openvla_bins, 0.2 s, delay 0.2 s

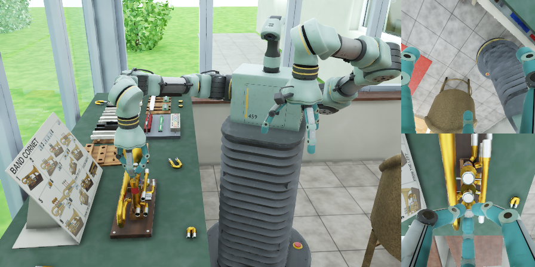R -205 112 1041, 0 91 42, 89 19 -41, 12, tips 0 -13 146, 13 7 146, -13 8 146. L 246 0 881, 0 90 43, -94 -15 31, 142, tips 0 82 147, 71 -41 147, -71 -41 147. Base. Camera 735, 0 -90 -43

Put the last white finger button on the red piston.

128 128 128 128 128 128 31 128 125 128 131 130 128 126 129 128 128 128 128 128 128 128 255 128 128 128 128 128 128 128 128 128 128 128 128
